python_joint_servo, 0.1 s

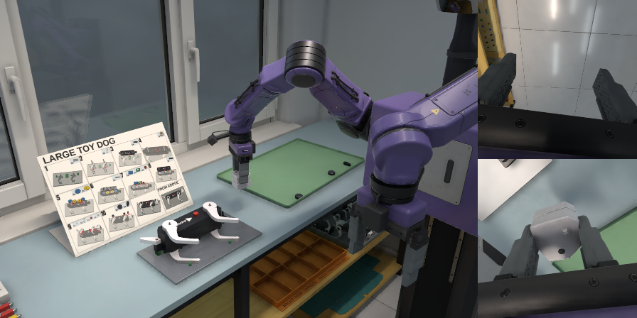R joints 131 -6 -62 125 78 -60 117, 285 -515 850, -1 -1 -100, -31 -95 1, 48. L joints 161 1 16 97 15 -77 39, 492 151 1017, 0 0 -100, 0 100 0, 94. Torso joints 658. Base. Camera 1026 476 1461, -54 -73 -41, -80 60 -1
right.servo_j([2.285, -0.111, -1.074, 2.178, 1.360, -1.054, 2.036])
right.gripper.move(0.048)
left.servo_j([2.817, 0.016, 0.278, 1.697, 0.264, -1.343, 0.686])
left.gripper.move(0.094)
torso.move(0.658)
base.move(0.000, 0.000, 0.000)

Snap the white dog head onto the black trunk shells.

right.servo_j([2.262, -0.159, -0.975, 2.021, 1.326, -1.104, 2.036])
right.gripper.move(0.038)
